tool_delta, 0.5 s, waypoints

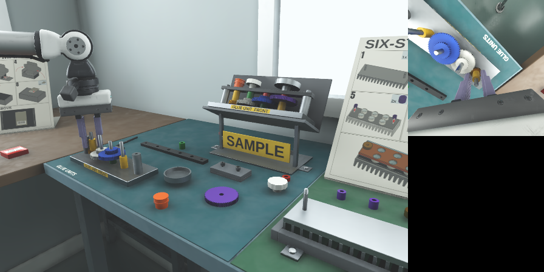R -280 220 678, -1 100 0, -97 -1 -25, 23. Base. Camera 269, -1 30 95, 100 4 0

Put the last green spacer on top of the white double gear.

R499495455500500500500 B500500500
